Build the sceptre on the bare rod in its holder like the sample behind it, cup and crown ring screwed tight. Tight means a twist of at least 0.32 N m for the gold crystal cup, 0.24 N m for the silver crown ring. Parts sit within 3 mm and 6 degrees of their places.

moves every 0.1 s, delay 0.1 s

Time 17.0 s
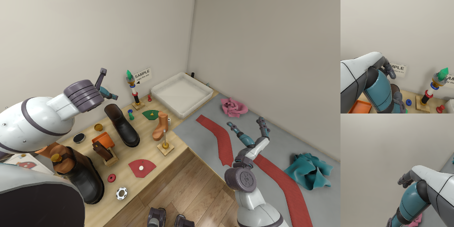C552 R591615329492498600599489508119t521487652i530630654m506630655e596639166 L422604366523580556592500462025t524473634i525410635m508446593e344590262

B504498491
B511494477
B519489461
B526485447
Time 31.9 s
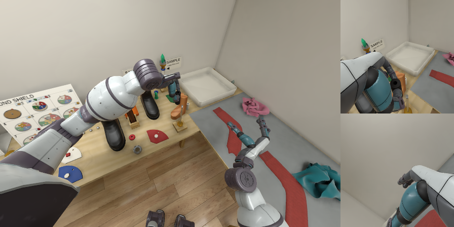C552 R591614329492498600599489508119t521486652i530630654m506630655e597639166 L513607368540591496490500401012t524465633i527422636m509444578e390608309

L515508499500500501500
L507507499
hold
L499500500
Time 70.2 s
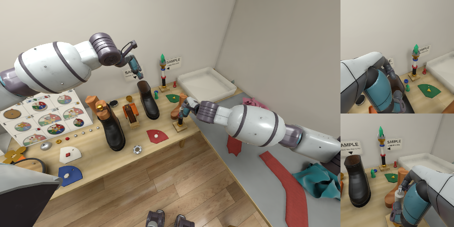C552 R518640367453587514524497597010t525536633i527576635m509556578e639586278 L461594399540591513531500405021t524470633i525413635m508446593e353561301

Le497480501
Le497481500
Le498482501
Le498482501
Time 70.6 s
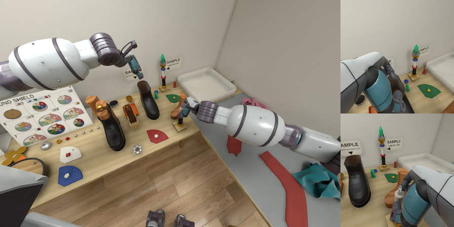C552 R518641367453587515524497597010t525536633i527576635m509556578e639586278 L461594400540591513531500405021t524470633i525413635m508446593e351554302

L500500500e498484501
Le498487500
L499500500
hold
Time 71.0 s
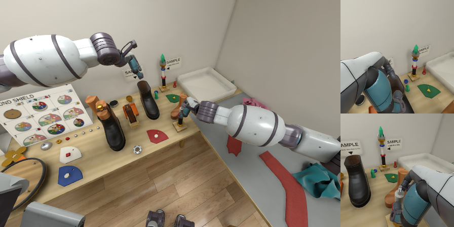C552 R518641367453587515524497597010t525536633i527576635m509556578e639586278 L461594400541591513531500405021t524470633i525413635m508446593e351547302

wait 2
Rt500504499i501495498 Lt500502500i500498500
Rt500501500i500499500 Lt500505500i499495500
Rt500499500i500501500
hold
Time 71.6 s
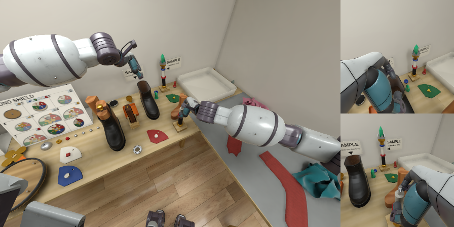C552 R518641367453587515524497597010t525536633i526576635m509556578e639586278 L460594400540591513531500405024t524472633i525411635m508446593e351547302

Rt500499500i500501500
Rt500499500i500501500
Rt500496501i499503500
Rt500493502i499508500m500499505
Rt499496500i499506500m500500507
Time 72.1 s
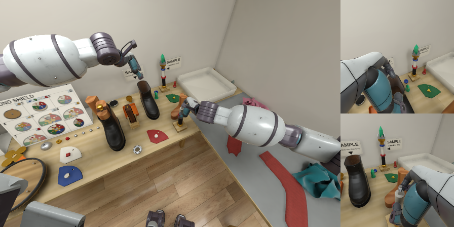C552 R518641367453587515524497597016t525532634i526580635m509556579e639586278 L460594400540591513531500405028t524475633i524408635m508446593e351547302

Rt499500499m500500507
R501499500m500500507 L501500503
R508495498m500499506 L502500512500498501500
R518489496500501500500m500499505 L504501524499496501500
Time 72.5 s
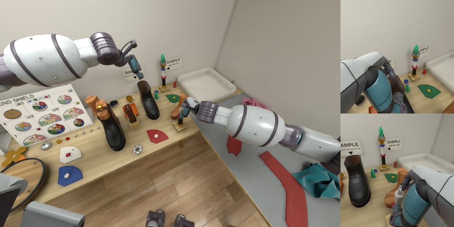C552 R518640367453587515524497597019t524531633i525585635m509555589e639586278 L461594400540591513531500405028t524475633i524408635m508446593e351547302

R531481495500502500500e522482483 L507503540499492502500
R540475496500504500500m500500502e526476479 L510506550499489502500
R544471500500505500500e525474478 L511512554498487503500
R543469503500507500500e522476479 L510518553498486503500
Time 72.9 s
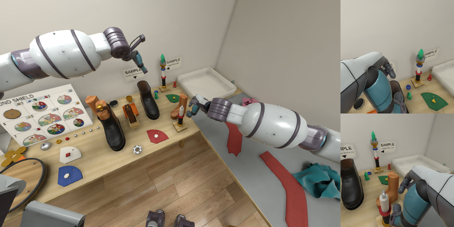C552 R531632365454587517528496596019t524531633i525585635m509554593e646580271 L463595417537592515542498409028t524475633i524408635m508446593e360549313

R542470505500508500500e519477481 L508527549498486504500
R542469507500509500500 L507535544499485504500
R542468508499509500500 L507540539499484504500
R541469507499510500500 L507546534499484504500e544518526
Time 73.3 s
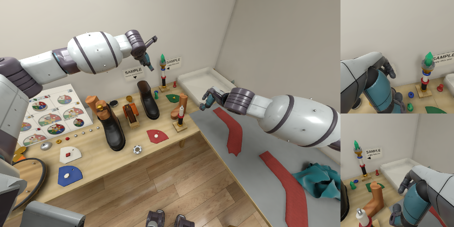C552 R549619368456587522539496592019t524531633i525585635m509555593e655571263 L466607437530594518559497419028t524475633i524408635m508446593e377553327

R541469507500510500500 L506550529499484504500e544518523
R541469507500509500500 L505552524499484504500e543520519
R542469508500509499500 L504554519499484504500e543524516
R541470508500509499500 L503556516499485504500e544525514
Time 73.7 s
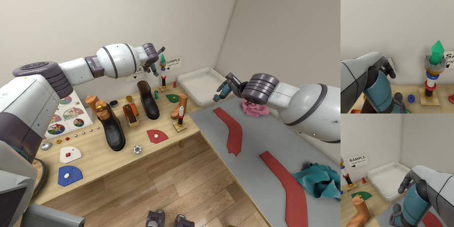C552 R566607371459587528552497586019t524531633i525585635m509555593e660563256 L468628448521596520576497435028t524475633i524408635m508446593e394561337

R537471507500507500500 L503556515499486504500e545525511
R533475506500506500500 L503555514499487504500e547525509
R524482504500504500500 L503553512499488503500e547524507
R516489503500503500500 L502548511499490503500
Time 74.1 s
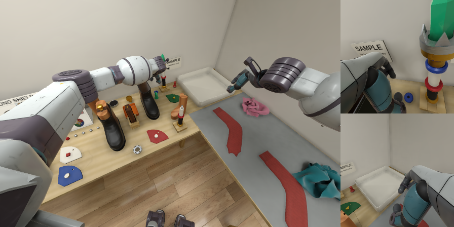C552 R581596375462587532560497580019t524531633i525585635m509555593e664556250 L469650455513597520587499450028t524475633i524408635m508446593e413571342

R507494502 L501534509500494502500
L501522506
L500511502501499500500
R499500499
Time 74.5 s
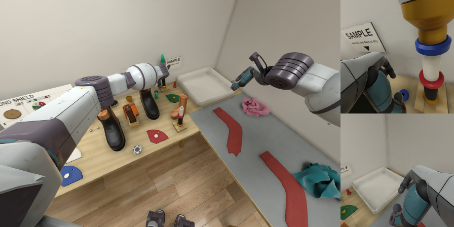C552 R583594375463587532561497579019t524531633i525585635m509555593e664554249 L469663458510597520590500457028t524475633i524408635m508446593e426578343

hold
hold
hold
L500502501
L499508502
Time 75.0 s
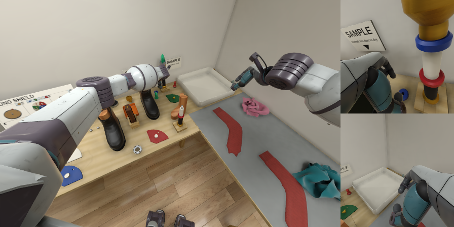C552 R583594375463587533561497579019t524531633i525585635m509555593e664554249 L470664458510597521590500457028t524475633i524408635m508446593e427579343

L500516503
L500526503
L501531503
L500532502
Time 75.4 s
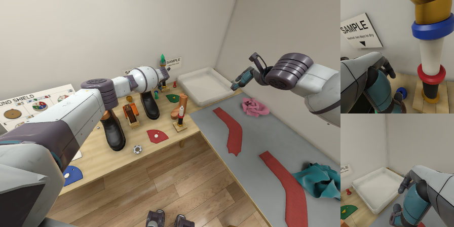C552 R584594375463587533561497579019t524531633i525585635m509555593e664555249 L470670459510597520590500457028t524475633i524408635m508446593e431582342

L500526502e518509498
L499518501
L500512500
L500507499
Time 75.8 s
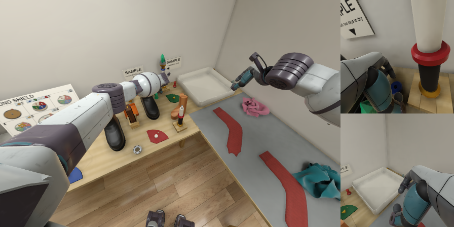C552 R583594375463587533561497579019t524531633i525585635m509555593e664554249 L469681460510597520590500457028t524475633i524408635m508446593e439586341

hold
hold
hold
Lt500498500i500502500
Lt500495500i501505500
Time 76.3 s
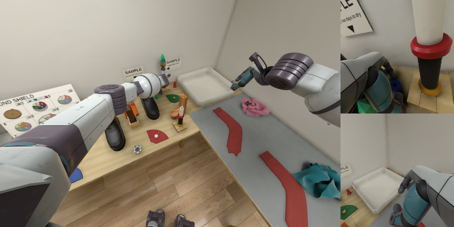C552 R583594375463587533561497579019t524531633i525585635m509555593e664554249 L469683459510597521590500457028t524475633i524408635m508446593e440587341

Li501505500
Lt500496500i501505500
Li501505500
Lt500498500i500505500
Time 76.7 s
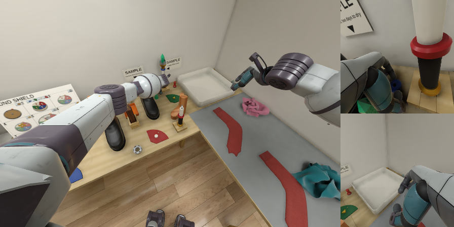C552 R583594375463587533561497579019t524531633i525585635m509555593e664555249 L469683459510597521590500457020t524470633i526414635m508446593e440587341

Lt500502500i500501500
Lt500499499i500502499m500500499
L500499500t501496499i501504498m500501496
L500491500t501495499i501505498
L501479499500501500500t500494498i501507498m500500496
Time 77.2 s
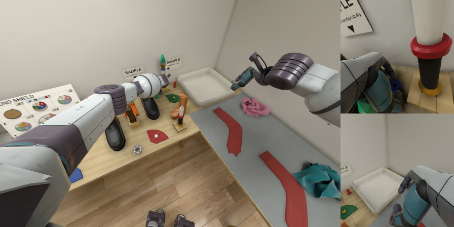C552 R583594375463587533561497579019t524531633i525585635m509555593e664554249 L470682459510597521590500457018t524470633i526417635m508446591e440587341

L505464496500504500500t500494498m500500496
L511454492500508500500t500493498m500500496e463477504
L518449488500512500500m500500496e462474504
L523450484499515500500m500500496e465475502
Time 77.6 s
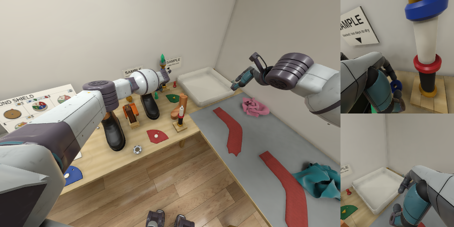C552 R583594375463587532561497579019t524531633i525585635m509555593e664554249 L472669458510597521588501452017t525469634i526417635m508446585e429581342

L527453482498516500500e469478501
L528452482499517500500m500499497e473478501
L528453480499518500500e475478499
L527453477499518499500e476478498
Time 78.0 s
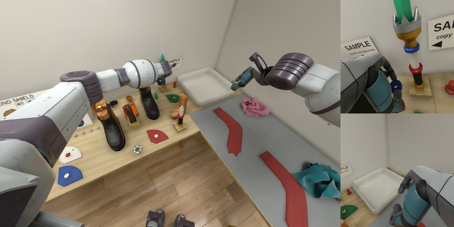C552 R583594375463587532561497579019t524531633i525585635m509555593e664555249 L482649450514597518575501434017t524468634i526417635m508446581e416572343

L526458471498518499500m500499498e475480497
L526464465499519499500e475483496
L525469459499520500500
L524472455499520500500
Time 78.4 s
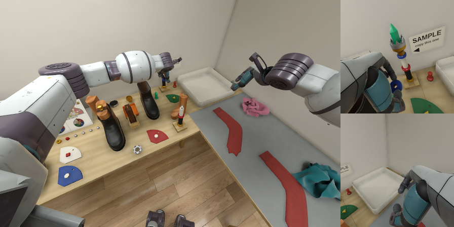C552 R583594375463587532561497579019t524531633i525585635m509555593e664555249 L493632439518597514556501417017t524468634i526417635m508444579e406564341

L521479450498519500500
L520485447498519499500e475492490
L518489446499519499500e476492490
L516493445499519499500e478494489
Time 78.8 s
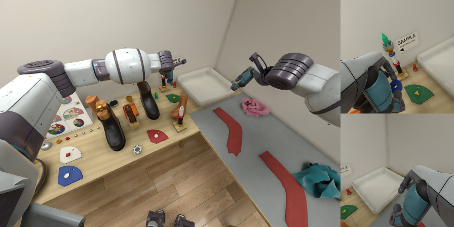C552 R583594375463587532561497579019t524531633i525585635m509555593e664554249 L502623419520598508532501405017t524468634i526417635m508444578e396560338

L515497444498518500500e480498489
L514498444498517500500e482499490
L513501443499516500500e484500491
L513502443499515499500e486501492
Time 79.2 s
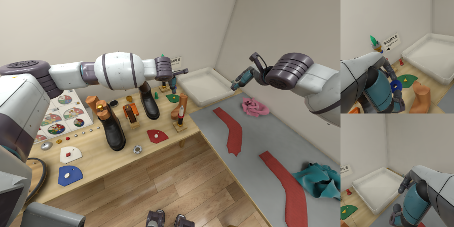C552 R584594375463587533561497579019t524531633i525585635m509555593e664555249 L508620396522598503508501400017t524468634i526417635m508444578e388559334

L512500448499512499500e490501494
L510501454498509500500e495502496
L508501466e499502498
L506501477499502500500e501502500
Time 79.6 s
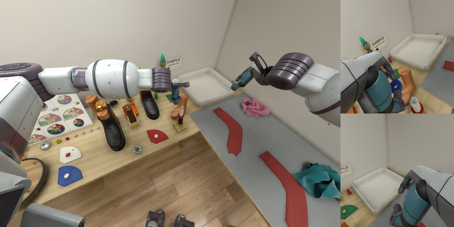C552 R583593375463587533561497579019t524531633i525585635m509555593e664554249 L513620375522598499491501400017t524468634i526417635m508444578e384559331

L503501488
hold
L500499501
hold
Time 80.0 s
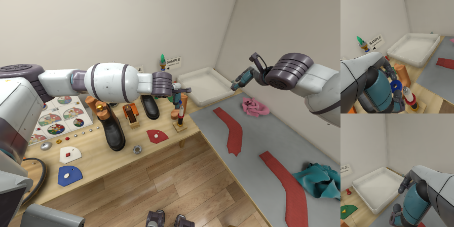C552 R583594375463587533561497579019t524531633i525585635m509555593e664554249 L514620368522598499489501401017t524468634i526417635m508444578e384560331

hold
hold
L507500498496500500500
L514501496492500499500
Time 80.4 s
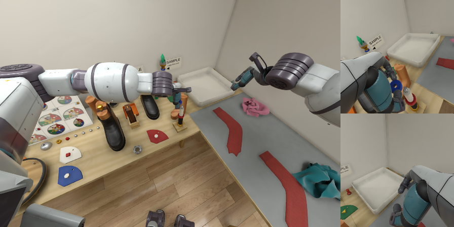C552 R583594375463587533561497579019t524531633i525585635m509555593e664554249 L514621368522598498489501401017t524468634i526417635m508444578e384560331

L515504496492500499500
L510508498493500499500
L505506499
hold
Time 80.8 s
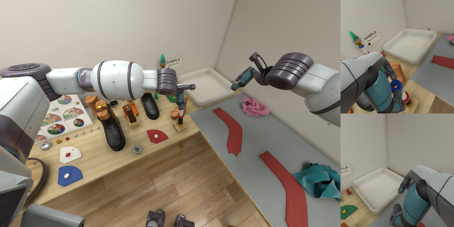C552 R583594375463587532561497579019t524531633i525585635m509555593e664554249 L519622366523597488489490401017t524468634i526417635m508444578e388561333

hold
hold
hold
L500503500
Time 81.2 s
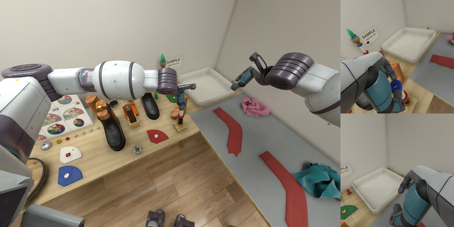C552 R583593375463587533561497579019t524531633i525585635m509555593e664554249 L519623366523596487489489401017t524468634i526417635m508444578e389561334

L500505500
L499506500
L500505500
L500505500
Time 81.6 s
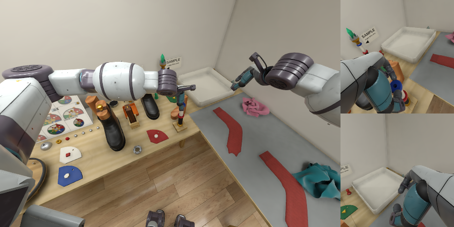C552 R583594375463587532561497579019t524531633i525585635m509555593e664554249 L519624366523596487489489401017t524468634i526417635m508444578e388562333

L500505500
L500505500
L500505500
L500505500
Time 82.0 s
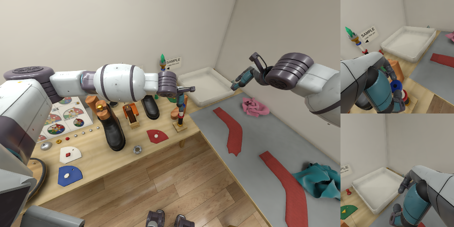C552 R583594375463587533561497579019t524531633i525585635m509555593e664554249 L519626367523596487489489401017t524468634i526417635m508444578e388563333

L500505500e501499501
L500505500
L500505500
L500506500
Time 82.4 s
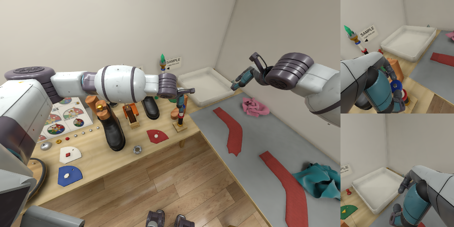C552 R583594375463587532561497579019t524531633i525585635m509555593e664554249 L519628366524596487489489401017t524468634i526417635m508444578e389563333

L500505500
L500505500
L500505500
L500500500
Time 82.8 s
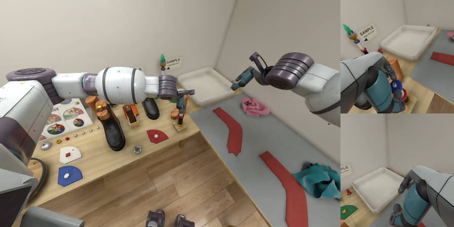C552 R583593375463587533561497579019t524531633i525585635m509555593e664554249 L519630367524596487489490401017t525468634i526417635m508444578e389564333

hold
hold
hold
hold
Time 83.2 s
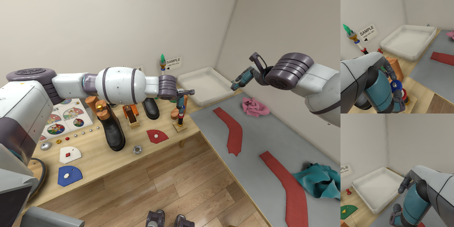C552 R583594375463587533561497579019t524531633i525585635m509555593e664554249 L519630366523596487489489401017t525468634i526417635m508444578e389564333

hold
Lt500495498i501506499
Lt500498499i500503499
Lt500501500i500500499
R500500500 Li500499500
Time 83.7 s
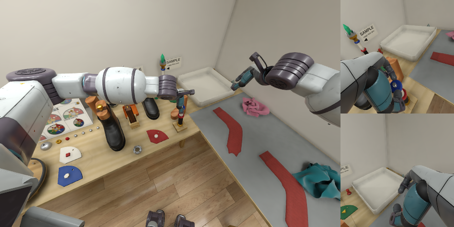C552 R583593375463587533561497579019t524531633i525585635m509555593e664554249 L519630366524596487489489401017t525468634i526417635m508444578e389564333

Lt500501500
Lt500501500i500498500
Lt500503500i500497500
Lt500506500i499494500m500501502
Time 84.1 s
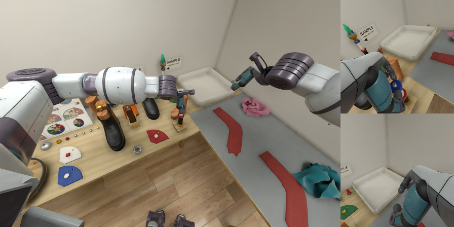C552 R583593375463587533561497579019t524531633i525585635m509555593e664554249 L519630366523596487489489401020t524470634i526415635m508444578e389564333

Lt500504500m500501507
Lm500502509
L499500500m500501509
L493496501m500500507
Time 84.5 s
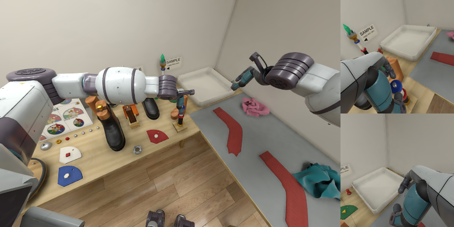C552 R583593375463587533561497579019t524531633i525585635m509555593e664554249 L519630366524596487489489401026t524474634i525410635m508446587e389564333

L484491502
L469488504500497501500m500499502
L455488507499493502500m500499501e468485482
L447494510499489502500e466487479
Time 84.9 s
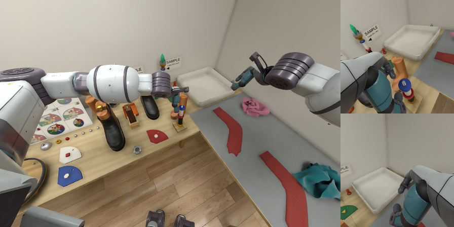C552 R583593375463587533561497579019t524531633i525585635m509555593e664554249 L510627368523597488492489401026t524474634i525410635m508446592e383562330

L446503512499486503500m500500501e469492478
L447512513499484504500e475497480
L448513515500483504500e479498481
L448516515499482505500e481500483
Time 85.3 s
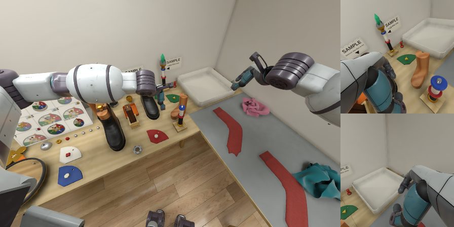C552 R583593375463587533561496579019t524531633i525585635m509555593e665554249 L489628373521597491512488401027t524474634i525410635m508446593e371558321

L450515515499481505500e485500486
L452514517500481505500e489499490
L454514519500481505500e492500492
L456515522499482505500e497502496
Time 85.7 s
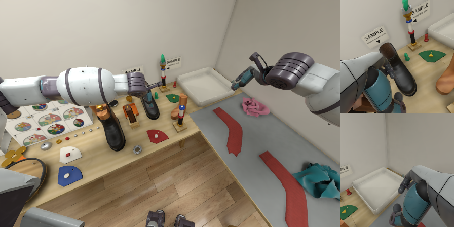C552 R583593375463587533561497579019t524531633i525585635m509555593e664554249 L468634380518598496539489408027t524474634i525410635m508446593e364558315

L458513525499482505500e499502498
L460515527499481505500e503503502
L461515529500481505500e505504505
L462514531500481505500e508504507
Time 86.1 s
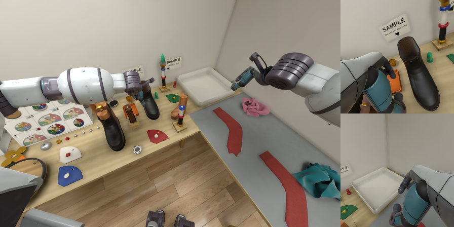C552 R583593375463587533561497579019t524531633i525585635m509555593e664555249 L450640390513599498562490422027t524474634i525410635m508446593e362559313

L462515533500481505500e510506509
L464513536500481505500e514506511
L464516538500482505500e517508514
L464515540500482505500e519508516
